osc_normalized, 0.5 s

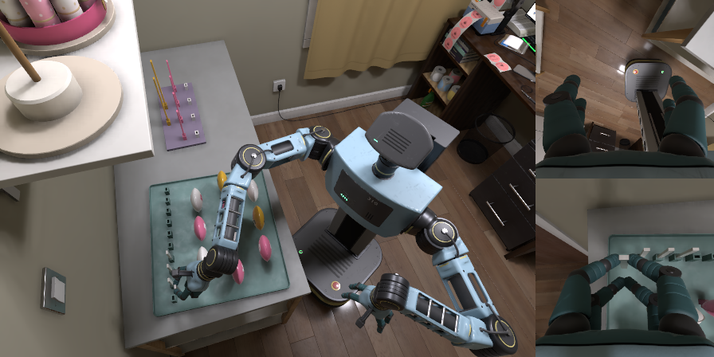R 698 -202 131, 53 -32 -79, -53 -85 0, 7, tips 19 -12 130, 19 11 131, -19 5 131, -19 -6 130. L 344 223 140, 0 0 -100, 0 -100 0, 112, tips 19 66 131, 19 -66 131, -19 -66 131, -19 66 131. Base. Camera 697 119 1157, -38 -35 -86, -72 70 3

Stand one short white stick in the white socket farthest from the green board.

[0.005, 0.008, -0.002, 0.000, 0.000, 0.000, 1.00, 0.000, 0.000, 0.000, 0.000, 0.000, 0.000, 0.000, 0.000, 0.000, 0.000, 0.000, 0.000, 0.005, 0.008, -0.004, 0.000, 0.000, 0.000, -1.00, 0.000, 0.000, 0.000, 0.000, 0.000, 0.000, 0.000, 0.000, 0.000, 0.000, 0.000, 0.000, -0.015, -0.024, 0.000]
